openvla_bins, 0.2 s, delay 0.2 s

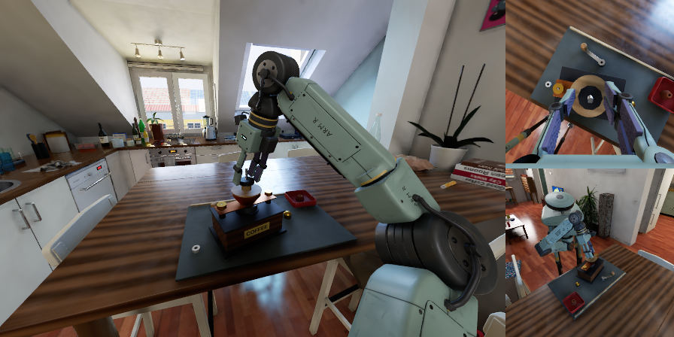R -17 19 453, -25 78 57, 75 -22 63, 49. Base. Head 13 19. Camera 351, 0 -95 -33

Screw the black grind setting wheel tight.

128 128 128 127 52 100 104 128 128 128 128 128
